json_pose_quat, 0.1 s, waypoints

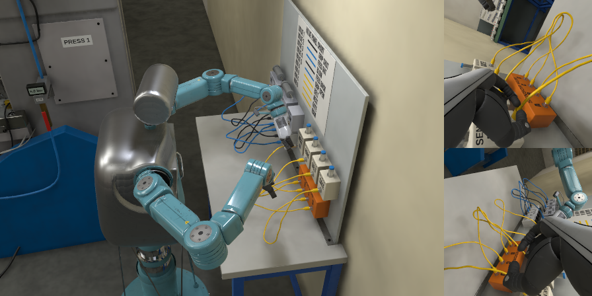R 449 -187 260, 47 0 -88, 0 100 0, 12, tips 17 28 106, 18 66 107, 6 43 74. L 587 94 209, 39 -1 -92, 4 100 0, 3, tips 18 -34 107, 19 -57 108, 7 -45 62. Base. Camera 157 -1201 1245, 10 79 -61, 99 -14 -2
{"right": {"position": [0.449, -0.187, 0.260], "rotation": [0.240, 0.000, 0.971, 0.000], "gripper": 0.012, "thumb": [0.017, 0.028, 0.106], "index": [0.018, 0.066, 0.107], "middle": [0.006, 0.043, 0.074]}, "left": {"position": [0.587, 0.094, 0.209], "rotation": [0.198, 0.021, 0.980, -0.003], "gripper": 0.003, "thumb": [0.018, -0.034, 0.107], "index": [0.019, -0.057, 0.108], "middle": [0.007, -0.045, 0.062]}, "base": [0.000, 0.000, 0.000]}

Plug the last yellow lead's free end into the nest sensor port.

{"right": {"position": [0.448, -0.187, 0.260], "thumb": [0.018, 0.028, 0.106]}, "left": {"position": [0.589, 0.095, 0.209], "rotation": [0.200, 0.019, 0.980, -0.002], "gripper": 0.000, "thumb": [0.020, -0.052, 0.096], "index": [0.022, -0.040, 0.097], "middle": [0.007, -0.044, 0.063]}}
